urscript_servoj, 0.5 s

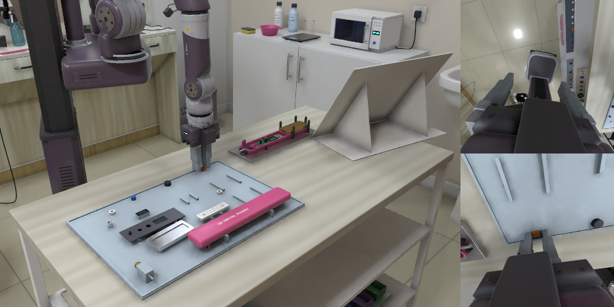R joints 51 16 74 87 1 2 16, 216 -380 24, -1 1 -100, -93 -38 0, 23. L joints -16 14 10 130 0 26 16, 333 107 236, 0 0 -100, 0 -100 0, 94. Torso joints 818. Base. Camera -70 -1414 572, 30 85 -43, 94 -34 0
servoj([0.8877, 0.2848, 1.2979, 1.5250, 0.0129, 0.0411, 0.2817]) # right
rq_move(193) # right
servoj([-0.2866, 0.2450, 0.1674, 2.2748, 0.0007, 0.4553, 0.2859]) # left
rq_move(0) # left
set_torso([0.818])
set_base([0.000, 0.000, 0.0000])

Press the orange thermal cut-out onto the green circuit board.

servoj([0.8962, 0.2476, 1.3560, 1.4810, 0.1172, 0.0594, 0.1689]) # right
rq_move(255) # right
set_base([0.000, 0.000, 0.0001])
